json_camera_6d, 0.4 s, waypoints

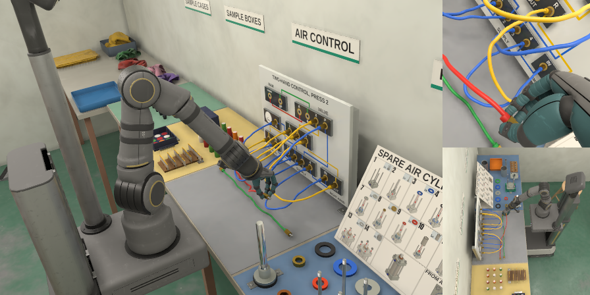R 130 140 1289, 11 87 47, 77 -37 52, 8, tips 13 30 104, 17 50 105, 3 51 105. Base. Camera 881, -12 -87 -48
{"arm": {"position": [0.130, 0.140, 1.289], "rotation": [-0.631, -0.308, 0.712, 0.769, -0.374, 0.519], "gripper": 0.008, "thumb": [0.013, 0.030, 0.104], "index": [0.017, 0.050, 0.105], "middle": [0.003, 0.051, 0.105]}, "base": [0.000, 0.000, 0.000]}

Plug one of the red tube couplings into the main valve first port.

{"arm": {"position": [0.110, 0.029, 1.291], "rotation": [-0.826, -0.110, 0.552, 0.528, -0.493, 0.692], "gripper": 0.000, "thumb": [0.014, 0.041, 0.100], "index": [0.017, 0.043, 0.102], "middle": [0.004, 0.048, 0.104]}, "base": [0.000, 0.000, 0.000]}
